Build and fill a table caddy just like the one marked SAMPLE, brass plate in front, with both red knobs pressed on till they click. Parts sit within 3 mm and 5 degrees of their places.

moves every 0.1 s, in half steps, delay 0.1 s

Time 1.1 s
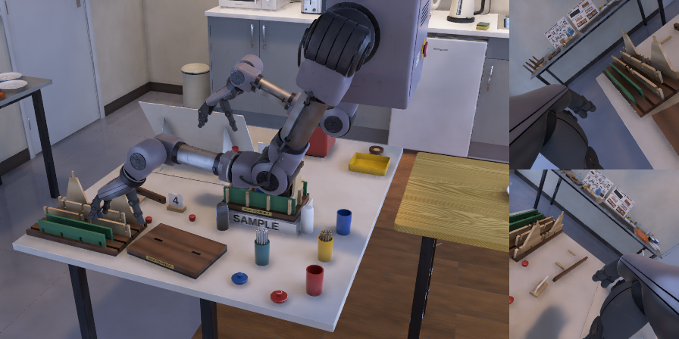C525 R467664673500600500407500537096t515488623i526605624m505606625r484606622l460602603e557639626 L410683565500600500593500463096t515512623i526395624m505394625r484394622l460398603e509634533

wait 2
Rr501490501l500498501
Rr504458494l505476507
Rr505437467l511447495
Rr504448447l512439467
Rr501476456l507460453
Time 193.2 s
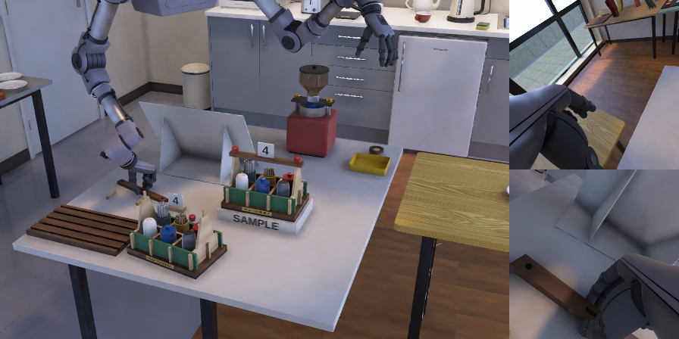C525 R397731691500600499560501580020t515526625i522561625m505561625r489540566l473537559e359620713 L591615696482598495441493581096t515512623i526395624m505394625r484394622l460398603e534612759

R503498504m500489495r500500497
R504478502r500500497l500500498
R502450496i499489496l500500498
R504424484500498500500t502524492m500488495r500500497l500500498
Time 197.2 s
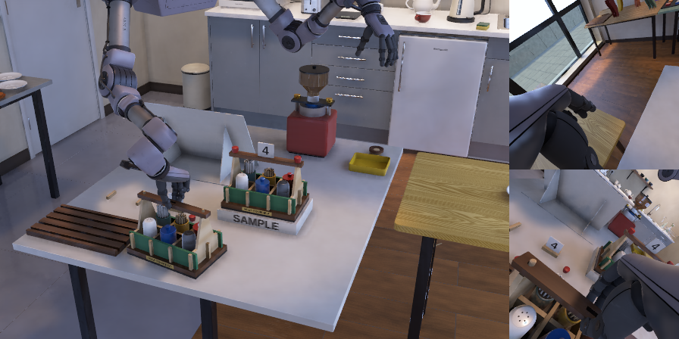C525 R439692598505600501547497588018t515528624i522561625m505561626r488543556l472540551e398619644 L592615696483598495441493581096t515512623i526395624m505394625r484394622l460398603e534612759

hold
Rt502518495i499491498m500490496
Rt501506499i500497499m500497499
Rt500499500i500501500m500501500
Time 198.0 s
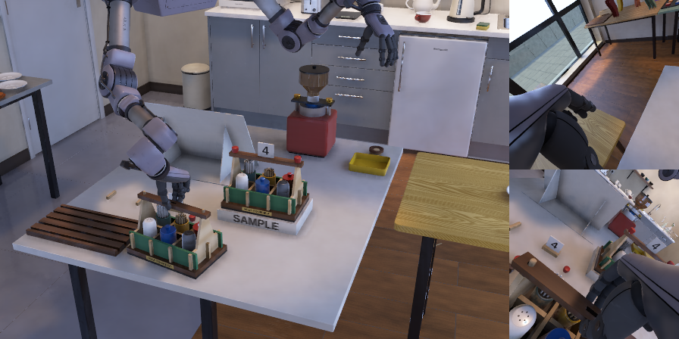C525 R439692598505600501547497588023t515525625i522563625m505563626r488543556l472540551e398619644 L592615696483598495441493581096t515512623i526395624m505394625r484394622l460398603e534612759

Rt500494500i501507500m500508500r500499503l500499502
Rt500495500m500508499r500498506l500499504
Rt500498500r500497507l500499505
Rt500501500r500499506l500499505
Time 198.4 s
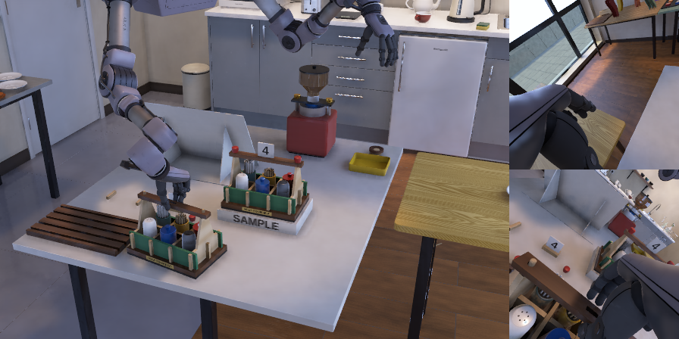C525 R439692598505600501547497588034t515521624i523570625m505570625r488541560l473539553e398619644 L592615696483598495441493581096t515512623i526395624m505394625r484394622l460398603e534612759

Rt500502500r500500504l500499504
R500496500r500500503l500499504
R500480500500502500500
R500462504500506500500
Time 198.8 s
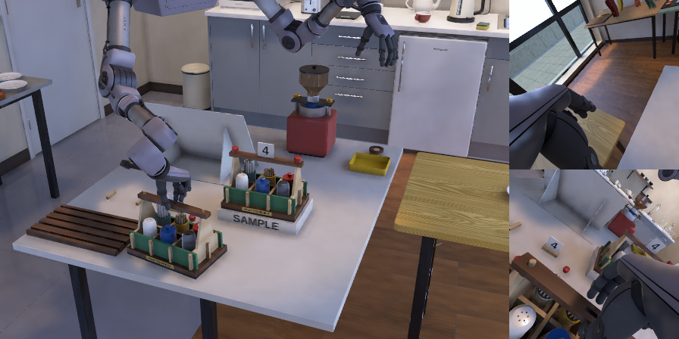C525 R439691598505600501547497588034t515522624i523570625m505571625r489540565l473538559e398619644 L592615696483598495441493581096t515512623i526395624m505394625r484394622l460398603e534612759

R505462530500516500500
R510478559502526501500
R512504576502534501500
R512524576502536501500
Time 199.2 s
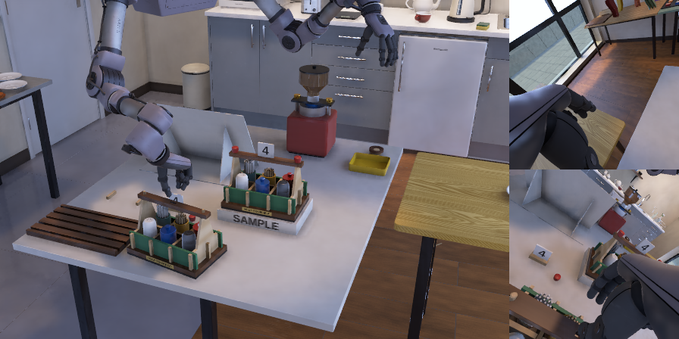C525 R440684606504600500559498581034t515522624i523570625m505571625r489540566l473538560e387621649 L592615696482598495441493581096t515512623i526395624m505394625r484394622l460398603e534612759

R513538570502536501500m500499500
R510544564500536500500
R510546559500534500500
R508546558500534500500
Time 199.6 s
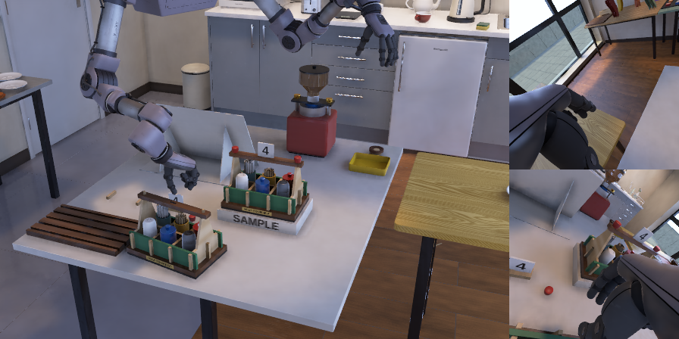C525 R443693620502600499578498562033t515522624i523570625m505571625r489540566l473538560e379626664 L592615696482598495441493581096t515512623i526395624m505394625r484394622l460398603e534612759

R510550555500536500500
R507552551499534502500
R508558549501534503500
R509564548502534501500
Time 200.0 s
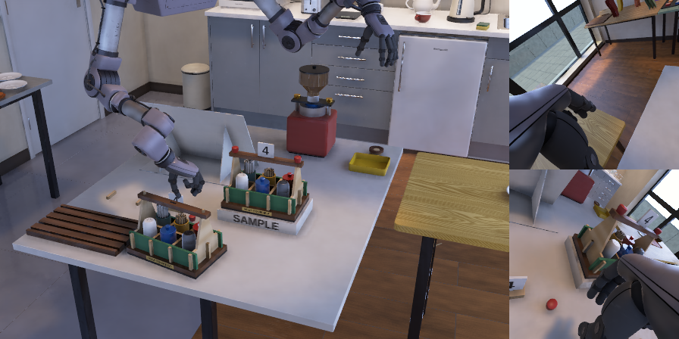C525 R444704632501600499592499540033t515522624i523570625m505570625r489540566l473538560e377629679 L591615696482598495441493581096t515512623i526395624m505394625r484394622l460398603e534612759

R506570541500534500500
R504570531499530502500
R503558520499520502500
R503542506498510499500
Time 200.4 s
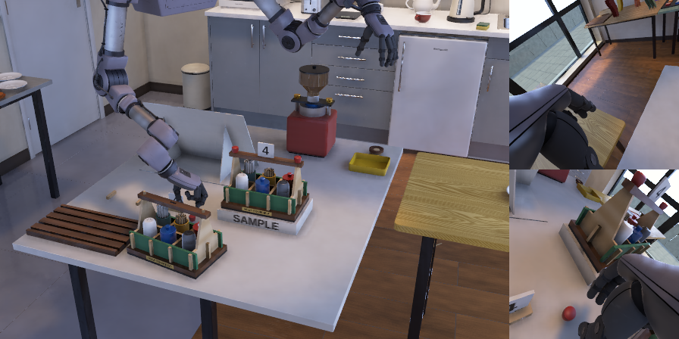C525 R446718640500600501598500517033t515522624i523570625m505570625r489540566l473538560e381631690 L591615696483598495441493581096t515512623i526395624m505394625r484394622l460398603e534612759

R500522500498504499500
hold
hold
hold
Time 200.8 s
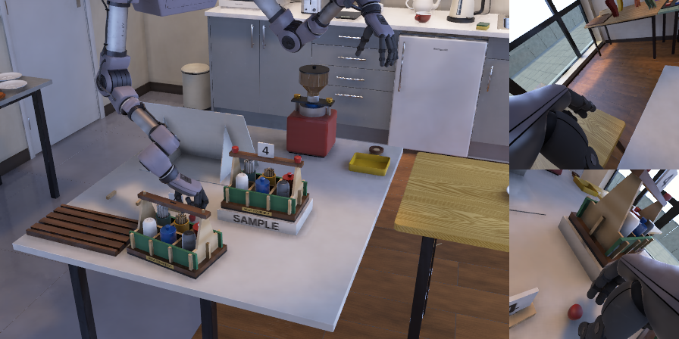C525 R446723640500600500599500515033t515522624i523570625m505570625r489540566l473538560e383632690 L592615696483598495441493581096t515512623i526395624m505394625r484394622l460398603e534612759

R499514511
R501530521
R501538521
R500534509
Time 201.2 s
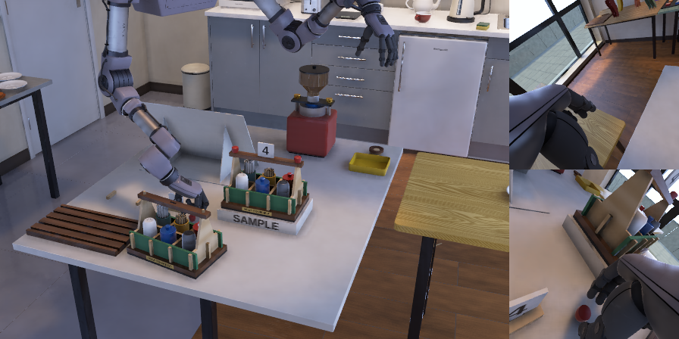C525 R446727643500600500599500515033t515522624i523570625m505570625r489540566l473538560e385632691 L592615696483598495441493581096t515512623i526395624m505394625r484394622l460398603e534612759

R500520500
R500506500
hold
Rt500502500i500498500m500499500
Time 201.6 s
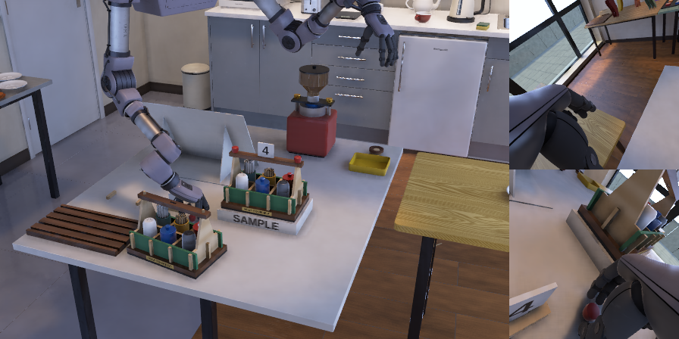C525 R446730644500600500599500515033t515522624i523570625m505570625r489540566l473538560e387633690 L592615696483598495441493581096t515512623i526395624m505394625r484394622l460398603e534612759

Rt500505500i500495500m500496500
hold
Rt500504500i500495500m500496500
Rt500504500i500495500m500496500
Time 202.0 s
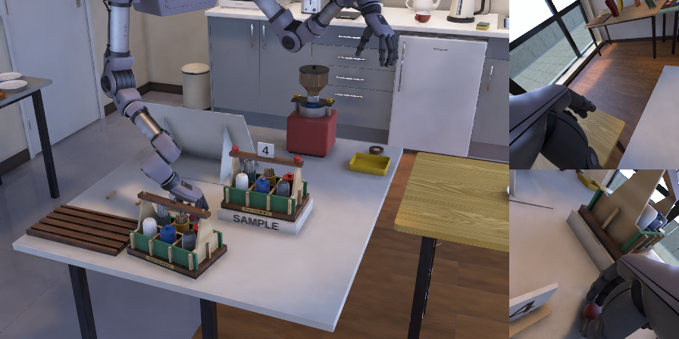C525 R446730644500600500599500515025t515527624i522566625m505567625r489540566l473538560e387633690 L592615696483598495441493581096t515512623i526395624m505394625r484394622l460398603e534612759

Rt500504500i500495500m500496500
Rt500504500i500495500m500496500
Rt500501500i500495500m500495500
Ri500499500m500499500
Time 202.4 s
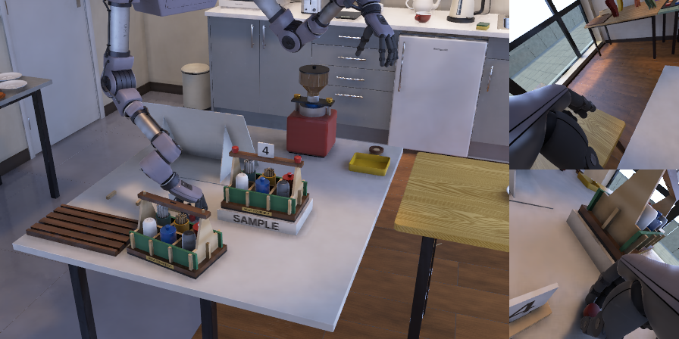C525 R446730644500600500599500515018t515530625i522561626m505563625r489540566l473538560e387633690 L592615696483598495441493581096t515512623i526395624m505394625r484394622l460398603e534612759

Rt501513496i500495498m500496498r500500499l500500499
Rt503525491i499490496m500491495r500500497l500500497
Rt504532487i499486494m500486493
R501496498t503529488r500500497
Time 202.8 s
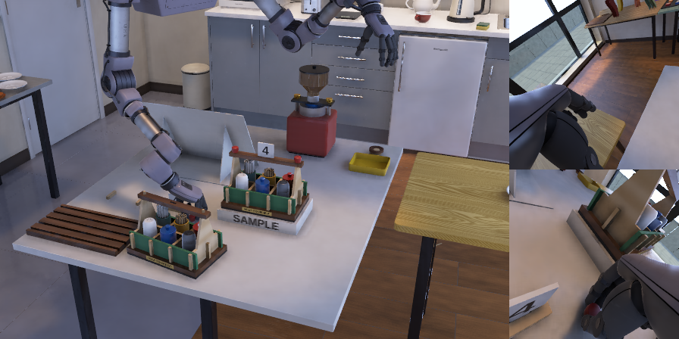C525 R446730644500600500599500515014t515533624i522559625m505563625r489540564l473538558e387633690 L592615696483598495441493581096t515512623i526395624m505394625r484394622l460398603e534612759

R502478496i499487495m500484493r500500497l500500498
R502458492l500500498
R505438478r500500497l500500498
R510424458r500501497l500500498
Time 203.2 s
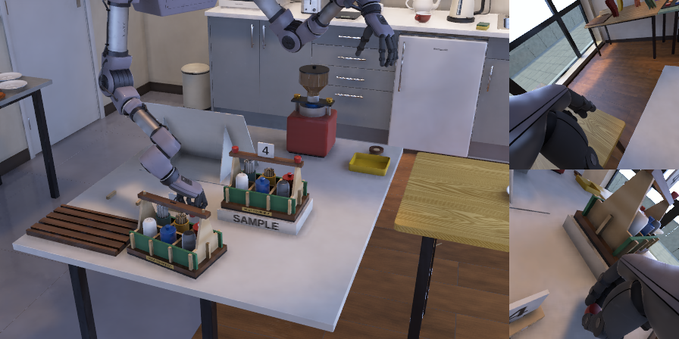C525 R446724643500600500599500515012t515534623i521558625m505563625r489540561l473538555e385632692 L591615696482598495441493581096t515512623i526395624m505394625r484394622l460398603e534612759

R517422441
R519426433m500483492r500501498l500501498
R519430429500500500500
R520436427r500501498l500501498
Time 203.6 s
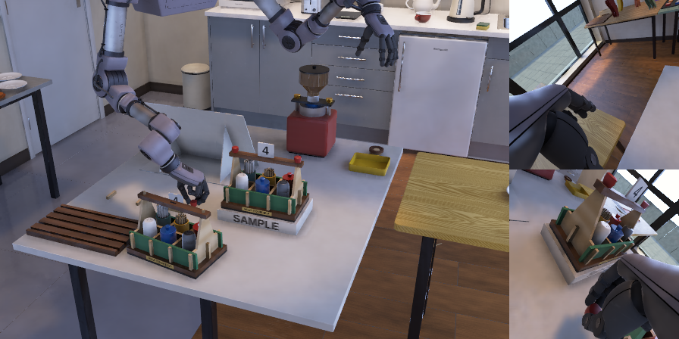C525 R449707630500600499599500515012t515534623i521558625m505563625r488541558l473538553e381631686 L592615696483598495441493581096t515512623i526395624m505394625r484394622l460398603e534612759

R522438423497500501500
R522440422
R522442419r500501499l500501499
R523444417
